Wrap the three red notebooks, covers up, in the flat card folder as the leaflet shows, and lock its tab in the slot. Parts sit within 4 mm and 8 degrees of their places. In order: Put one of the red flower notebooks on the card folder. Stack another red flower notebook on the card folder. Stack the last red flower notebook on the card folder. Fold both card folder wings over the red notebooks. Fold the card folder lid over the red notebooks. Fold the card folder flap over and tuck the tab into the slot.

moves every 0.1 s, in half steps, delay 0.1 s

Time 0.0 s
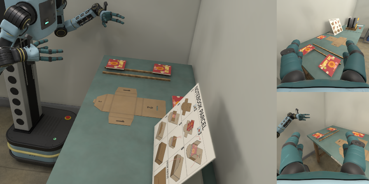C533 R410635538571507570570504429112t519434631i519566631m481566631r481434631e331669552 L472639672558507419419503442112t519566631i519434631m481434631r481566631e374673710

hold
R499494501 L500494500
R499482501e500482500 L500480500e500482500
R500464500e500464500 L499462501e500464500
R500446500e500450497 L499446501e501450501
R499436499e502446493 L497438500e503446503
R497438500e502446496 L499440499e503446503
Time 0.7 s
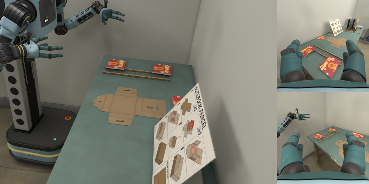C533 R410630538571507570570504429112t519434631i519566631m481566631r481434631e331665551 L472633672558507419419503442112t519566631i519434631m481434631r481566631e375669711

R499444501e501446499 L500444500e501446501
R499448501e499446501 L500446500e500446500
R500454500e500448506 L499454501e496448496
R500470500e498458507 L499470501e492460494
hold
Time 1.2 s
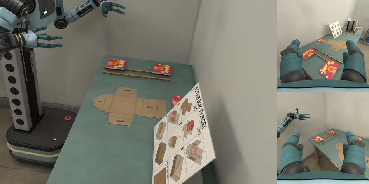C533 R410618538571507570570504429112t519434631i519566631m481566631r481434631e331653551 L472621672558507419419503442112t519566631i519434631m481434631r481566631e375657711

hold
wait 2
Lt500501500i500499500m500499500r500501500
Lt500506497i500494497m500494497r500506497
Lt500516491i500484491m500484491r500516491
Lt500523485i500477485m500477485r500523485
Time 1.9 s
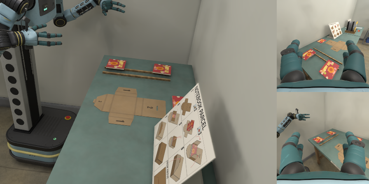C533 R410616538571507570570504429112t519434631i519566631m481566631r481434631e331650552 L472620672558507419419503442112t519568630i519432631m481432631r481568631e374654710

Lt500522485i500477484m500477484r500523484
hold
hold
hold
hold
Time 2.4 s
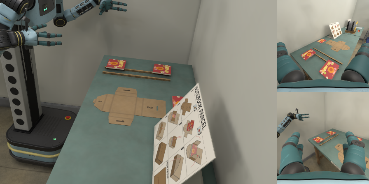C533 R410616538571507570570504429112t519434631i519566631m481566631r481434631e331650552 L472620672558507419419503442112t519594613i519406614m481406614r481594614e374654710

Rt500499500i500501500m500501500r500499500
Rt500493497i500507497m500507497r500493497
Rt500484491i500517491m500517491r500483491
Rt500477485i500524485m500524485r500476485
Rt500479485i500522484m500522484r500478484
hold
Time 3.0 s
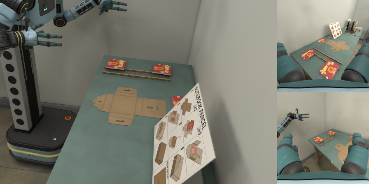C533 R410616538571507570570504429112t519415620i519584622m481584622r481416622e331650552 L472620672558507419419503442112t519595613i519406613m481406613r481594613e374654710

Rt500494495
Ri500503497m500503497r500497497
hold
R501502501499500501500t500506505i500496503m500496503r500504503 L499502499t500499500i500501501m500501501r500499501
R511510504497502505500t500506505 L501512492506502500500t500496503i500506505m500506505r500494505
R528526507494502511500t500513508i500494504m500494504r500506504 L503530482511504501500t500498501i500501501m500501501r500499501
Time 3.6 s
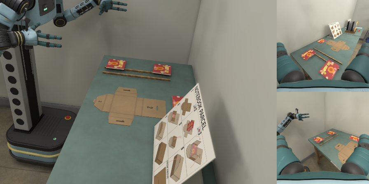C533 R411616538571508570570504429112t519409615i519590616m481590616r481410616e331650551 L472620672558507419419503442112t519594613i519406613m481406613r481594613e374654710

R554548513489504521500i500495503m500495503r500505503 L505558469520506501500t500493506i500512510m500512510r500488510
R578568519486506529500t500511507i500488508m500488508r500512508 L507584456527506503500t500498501i500502501m500502501r500498501
R591580521482508537500t500511508i500488508m500488508r500512508 L509602447534508505500t500493505i500509507m500509507r500491507
R591586524479510540500t500512508i500489507m500489507r500511507 L509612441537510505500t500497502i500500499m500500499r500500499
R582584523476512540500t500514506i500489506m500489506r500511506 L509614438539512505500t500496502i500501500m500501500r500499500e515498505
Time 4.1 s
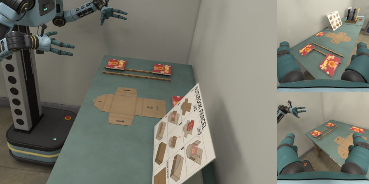C533 R425629542570526567567510426112t519425627i519578625m481578625r481422625e332650547 L474635664554522419416512447112t519586619i519414620m481414620r481586620e374654711

R569582524475514541500t500516503i500485506m500485506r500515506 L509610441541510507500t500497502i500508504m500508504r500492504e522500504
R559578525472514541500t500513501i500487504m500487504r500513504 L506600447542510505500t500497501e529500506
R552574523472514541500t500512500i500489502m500489502r500511502 L506588452544512507500t500489507i500510506m500510506r500490506e538498509
R548570521471516539500t500512500i500486501m500486501r500514501 L504576459545512506500t500493505e546496510
R543568521469516538500t500511500i500487500m500487500r500513500 L505564463545512506500t500491504i500520509m500520509r500480509e552496507
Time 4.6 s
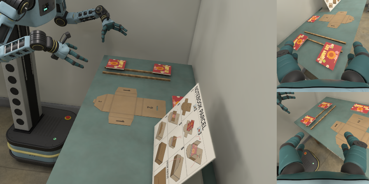C533 R439647546562557554557515419097t519447631i519560631m481560631r481440631e336647536 L476658652547547425412522459112t519577624i519423625m481423625r481577625e378654712

R536564519467516535500t500505500i500488500m500488500r500512500 L505554469545512506500t500497501i500503501m500503501r500497501e556496503
R526560517464516532500i500497500m500497500r500503500 L503544473545512506500t500498501i500500501m500500501r500500501
R518556514461516529500t500513500i500483501m500483501r500517501 L503536479546512507500i500495498m500495498r500505498
R513554512460516527500t500502500i500495500m500495500r500505500 L503530482545512506500i500497499m500497499r500503499
R513552512462516526500t500512499i500481499m500481499r500519499e565494474 L502526485545512506500
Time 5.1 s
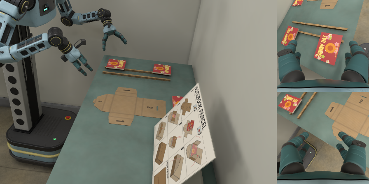C533 R445661550550581530544506411067t519460631i519543632m481543632r481457632e346643524 L477669646538571441407529476112t519573627i519428628m481428628r481572628e390653713

R513550512462514526500t500495500i500502499m500502499r500498499e573502486 L502526485545512506500
R512550511462514526500 L501526483545512506500
R512544511465512523500t500493500r500492500 L501524483545512506500
R509534508472510517500 L501524483542512505500
R505522506481508512500i500502500m500502500e543500500 L501520486539512505500
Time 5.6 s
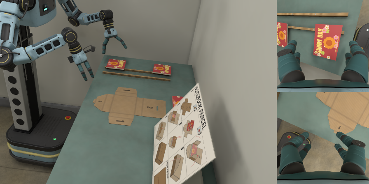C533 R448672551535594501536488407069t519457631i519542631m481542631r481458631e361643521 L477676643530588464405530494112t519573627i519428628m481428628r481572628e404651710

R501512504490504506500 L501516489531508505500e548484482
R499504501 L499508493521506503500e537484491
L499504496e523488499
hold
R499498501
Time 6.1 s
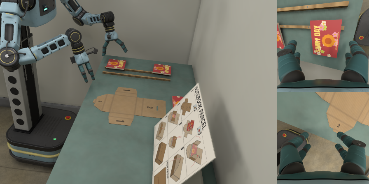C533 R449675551531595494534483407071t519456631i519543631m481543631r481457631e366643521 L478679641527594479404528504112t519573627i519428628m481428628r481572628e413648706

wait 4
R497498503 L497498503
hold
hold
hold
L501508499502500506500
L503518497505500512500e523490490
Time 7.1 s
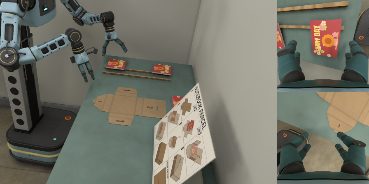C533 R449674552531595495534484407071t519456631i519543631m481543631r481457631e366643521 L478679641526594479404528504112t519573627i519428628m481428628r481572628e413647707

L509534495510500523500e542482478
L514546495514500531500e552478465
L516554494515500535500e555476457
L516556494514500533500e551474458
R497498500 L509554495510500523500
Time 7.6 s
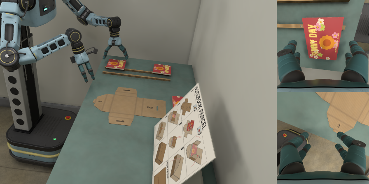C533 R449674552531595495534484407071t519456631i519543631m481543631r481457631e366643521 L480688640508599487401508506112t519573627i519427628m481427628r481572628e421644701

L504548496
L499536499
L497524500
hold
hold
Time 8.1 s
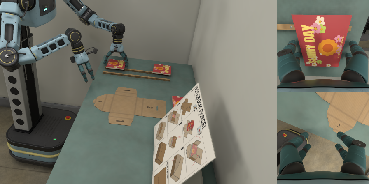C533 R449674552531595495534484407071t519456631i519543631m481543631r481457631e366643521 L481696639500600490400500506112t519573627i519427628m481427628r481572628e425642697

hold
Lt500495503i500507503m500507503r500493503
Lt500489504i500513504m500513504r500487504
Lt500489503
Lt500490501i500499499r500492501
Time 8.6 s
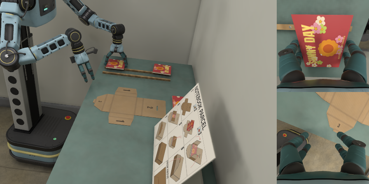C533 R449674552531595495534484407071t519456631i519543631m481543631r481457631e366643521 L481697639500600490400501506112t519565630i519435630m481435630r481565630e425643697

Lt500496501i500506502m500506502r500494502
Lt500490504i500519505m500518505r500484505
Lt500484505i500532506m500531506r500474505
Lt500481504i500533505m500533505r500470504
Lr500470504
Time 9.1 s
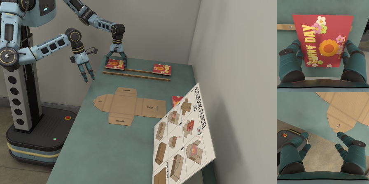C533 R449674552531595495534484407071t519456631i519543631m481543631r481457631e366643521 L481696639500600490400501506110t519562631i519437631m481437631r481562631e425643697

hold
Li500531504m500531504
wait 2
L499492501
L497480503
L490462501499498496500
L480446502497496487500
L465436496493492477500
L449434494491488468500e457516548
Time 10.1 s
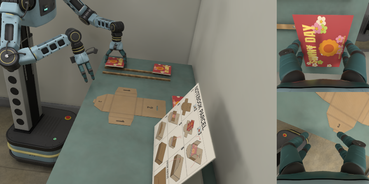C533 R449674552531595495534484407071t519456631i519543631m481543631r481457631e366643521 L480691639503599490400504505110t519562631i519437631m481437631r481562631e424642699

L435436490488486465500
L424442487488482468500e455510548
L408452483487480479500e468500545
L394466479488476492500e481492539
L378482477488476505500e488492529
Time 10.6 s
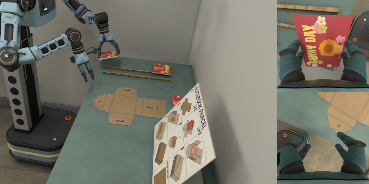C533 R449674552531595495534484407071t519456631i519543631m481543631r481457631e366643521 L467679637527595484404526493109t519562631i519437631m481437631r481562631e415645710

L371494478489474515500e492496518
L369494479490474519500e499494511
L378490480490476519500e511488506
L400488484493480517500e521484503
L428490489495486512500e524484500
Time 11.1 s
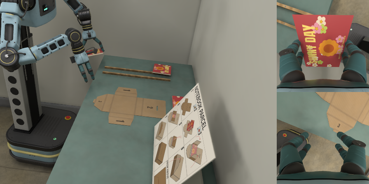C533 R449674552531595495534484407071t519456631i519543631m481543631r481457631e366643521 L441676632523595481405518474109t519562631i519437631m481437631r481562631e414643714

L458494495e517488498
hold
L494498500500498503500
L499498501
hold
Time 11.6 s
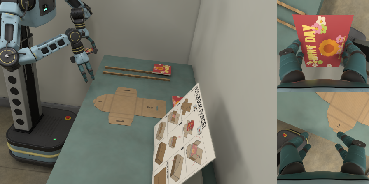C533 R449674552531595495534484407071t519456631i519543631m481543631r481457631e366643521 L432674630520596480406512467109t519562631i519437631m481437631r481562631e417641715

hold
B503496496
B510487486
B518476475
B523469469
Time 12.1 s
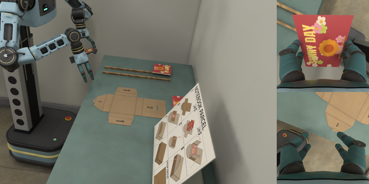C533 R448674548531595493532483407071t519456631i519543631m481543631r481457631e366643518 L433674627519596479406512469109t519562631i519437631m481437631r481562631e420641711

B522470470
B515480479
B508491491
B510495493
B521492487
